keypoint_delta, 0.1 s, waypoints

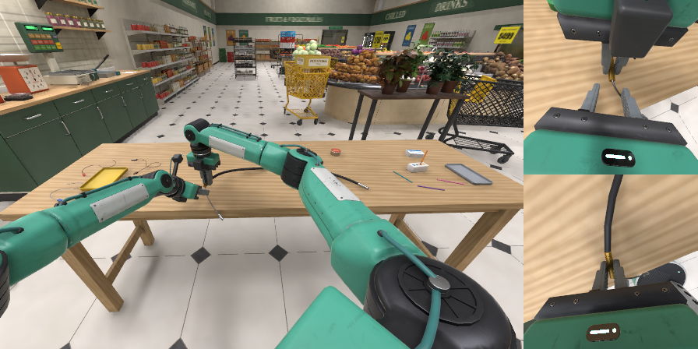R -212 461 659, 1 100 1, 96 -1 -28, 11. L -230 471 613, 34 64 69, 90 0 -44, 42. Camera 526, 0 54 84, 100 0 0

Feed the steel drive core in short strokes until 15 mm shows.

R499498500510500496489500502 L500502499505499499497498504
